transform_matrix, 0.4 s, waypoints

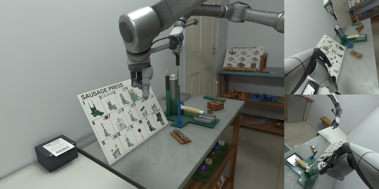R 646 -56 1108, 1 1 -100, -11 99 1, 12, tips 16 35 134, 26 64 135, 6 63 135, -11 47 60. L 471 467 1023, 0 0 -100, -71 70 0, 20, tips 16 -25 122, 17 -76 123, 7 -47 80, -11 -43 71. Base. Camera 108 899 1202, 63 -72 -30, -77 -64 -7
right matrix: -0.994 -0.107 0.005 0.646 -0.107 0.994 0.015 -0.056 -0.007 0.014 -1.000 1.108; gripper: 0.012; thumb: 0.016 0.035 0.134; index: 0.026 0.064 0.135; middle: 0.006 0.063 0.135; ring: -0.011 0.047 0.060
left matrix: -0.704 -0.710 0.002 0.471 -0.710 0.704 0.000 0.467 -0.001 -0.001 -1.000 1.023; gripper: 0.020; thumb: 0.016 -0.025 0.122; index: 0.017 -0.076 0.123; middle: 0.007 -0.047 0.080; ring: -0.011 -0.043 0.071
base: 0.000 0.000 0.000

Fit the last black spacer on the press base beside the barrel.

right matrix: -0.994 -0.108 0.006 0.645 -0.108 0.994 0.017 -0.055 -0.008 0.016 -1.000 1.099; gripper: 0.000; thumb: 0.013 0.050 0.129; index: 0.024 0.058 0.133; middle: 0.006 0.055 0.131
left matrix: -0.704 -0.710 0.002 0.471 -0.710 0.704 0.002 0.466 -0.002 0.000 -1.000 1.023; gripper: 0.019
base: 0.000 0.000 0.001
